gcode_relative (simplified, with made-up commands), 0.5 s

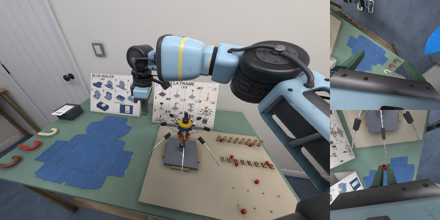R 568 -15 1082, 1 6 -100, -96 26 1, 11. L 371 466 1292, 0 0 -100, 0 100 0, 110. Base. Head -12 36. Camera 185 -18 1359, 79 -17 -59, -21 -98 0

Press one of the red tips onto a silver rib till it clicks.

T1 G91 G1 X5.3 Y31.1 Z-98.5 A-0.1 B0.3 C-5.2 S5.6
